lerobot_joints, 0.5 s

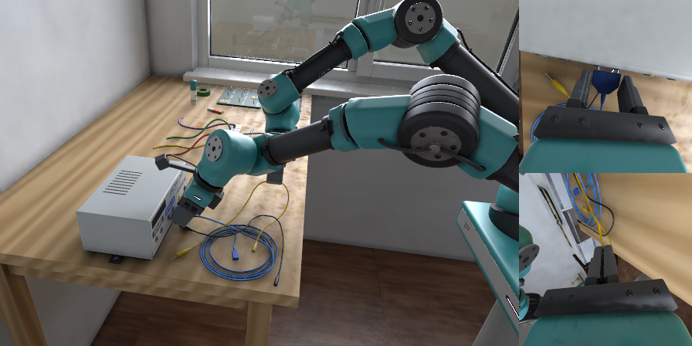R joints -3 49 80 39 56 -22, 687 -92 78, 1 78 -62, 3 -62 -78, 2. L joints -16 65 68 -54 32 52, 881 42 50, 53 0 -85, -3 -100 -2, 45. Camera 683 738 586, 4 -86 -51, -99 -9 6
{"right_j1.pos": -3.3, "right_j2.pos": 48.8, "right_j3.pos": 80.3, "right_j4.pos": 39.3, "right_j5.pos": 55.6, "right_j6.pos": -22.5, "right_grip.pos": 2, "left_j1.pos": -15.9, "left_j2.pos": 64.6, "left_j3.pos": 67.7, "left_j4.pos": -54.3, "left_j5.pos": 31.5, "left_j6.pos": 51.8, "left_grip.pos": 48}

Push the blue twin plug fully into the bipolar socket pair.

{"right_j1.pos": -3.3, "right_j2.pos": 48.8, "right_j3.pos": 80.3, "right_j4.pos": 39.3, "right_j5.pos": 55.6, "right_j6.pos": -22.5, "right_grip.pos": 0, "left_j1.pos": -15.8, "left_j2.pos": 64.5, "left_j3.pos": 67.8, "left_j4.pos": -54.2, "left_j5.pos": 31.1, "left_j6.pos": 51.9, "left_grip.pos": 31}
